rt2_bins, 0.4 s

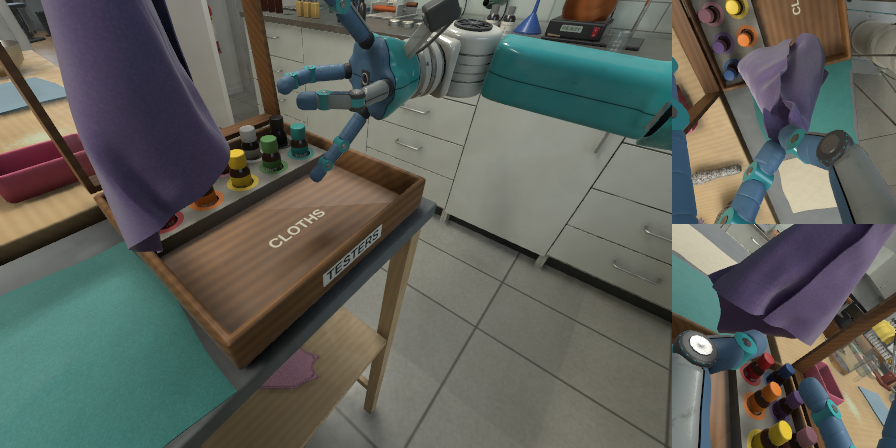R 428 -152 1029, 0 100 -3, 100 0 -1, 33, tips 0 -23 123, 97 0 108, 0 23 123, -96 0 108. L 426 -30 1230, 0 0 -100, -64 -77 0, 0, tips 0 5 124, 85 0 118, 0 -8 124, -75 0 122. Base. Head -29 41. Camera 150 -41 1124, 66 -36 -66, -48 -88 0

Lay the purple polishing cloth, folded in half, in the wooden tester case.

0 126 134 127 133 129 127 187 128 128 128 128 128 128 128 128 128 128 128 128 128 128 128 128 128 128 255 128 128 128 128 128 128 128 128 128 128 128 128 128 128 128 128 128
